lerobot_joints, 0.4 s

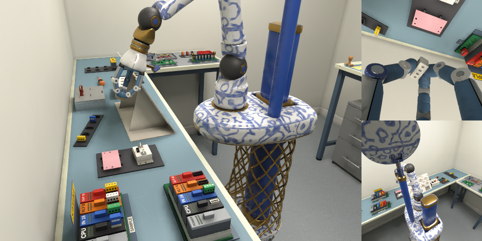R joints -28 7 -13 113 -2 35 -63, 526 124 242, 43 8 -90, 15 98 15, 7, tips 0 -15 145, 4 8 142, -6 8 143. Torso joints 582. Base. Camera 605 1001 578, -27 -85 -45, -95 30 0
{"j1.pos": -28.0, "j2.pos": 6.5, "j3.pos": -12.6, "j4.pos": 112.6, "j5.pos": -1.7, "j6.pos": 35.5, "j7.pos": -62.5, "grip.pos": 5, "thumb_x.pos": 0.0, "thumb_y.pos": -15.3, "thumb_z.pos": 145.4, "index_x.pos": 3.8, "index_y.pos": 8.4, "index_z.pos": 142.2, "middle_x.pos": -6.0, "middle_y.pos": 8.1, "middle_z.pos": 142.8, "t1.pos": 582.4, "forward.pos": 0.0, "left.pos": 0.0, "turn_left.pos": 0.0}

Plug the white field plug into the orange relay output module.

{"j1.pos": -36.1, "j2.pos": 6.6, "j3.pos": -5.9, "j4.pos": 115.3, "j5.pos": -3.1, "j6.pos": 34.3, "j7.pos": -50.5, "grip.pos": 23, "thumb_x.pos": 0.0, "thumb_y.pos": 17.1, "thumb_z.pos": 121.5, "index_x.pos": -25.5, "index_y.pos": -14.3, "index_z.pos": 110.4, "middle_x.pos": 23.4, "middle_y.pos": -14.1, "middle_z.pos": 111.5, "t1.pos": 582.4, "forward.pos": 0.0, "left.pos": 0.1, "turn_left.pos": 0.0}
